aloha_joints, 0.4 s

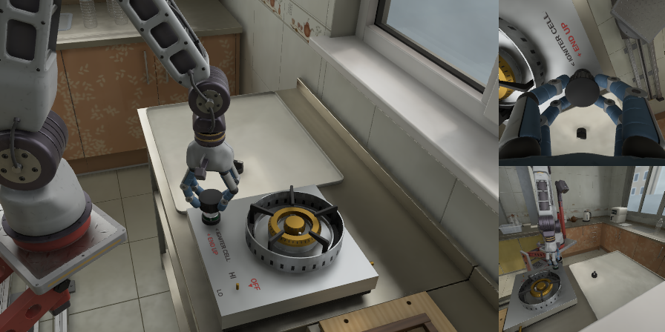R joints 43 10 139 0 31 -166, 541 -233 132, 0 0 -100, -54 84 0, 35, tips 19 -25 146, 18 26 146, -18 25 146, -18 -24 146. Torso joints 378. Base. Camera 11 -777 775, 62 52 -59, 65 -76 3
[0.755, 0.183, 2.429, -0.003, 0.533, -2.894, 0.28, 0.019, -0.025, 0.146, 0.018, 0.026, 0.146, -0.018, 0.025, 0.146, -0.018, -0.024, 0.146, 0.378, 0.000, 0.000, 0.000]

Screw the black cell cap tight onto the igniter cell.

[0.752, 0.261, 2.455, -0.004, 0.429, -2.891, 0.16, 0.019, -0.016, 0.144, 0.018, 0.014, 0.142, -0.018, 0.012, 0.142, -0.018, -0.011, 0.142, 0.378, 0.000, 0.000, 0.000]
